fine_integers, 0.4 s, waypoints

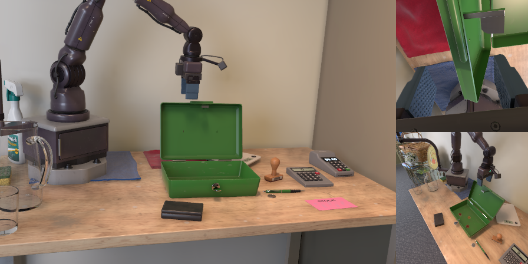R 258 273 267, -4 4 -100, 76 -65 -6, 70. Camera 1131 -852 466, -58 78 -22, 80 60 5
25812,27329,26732,-28100,-12859,383,7003

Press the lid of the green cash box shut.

26071,27041,21503,-28104,-12857,390,5203
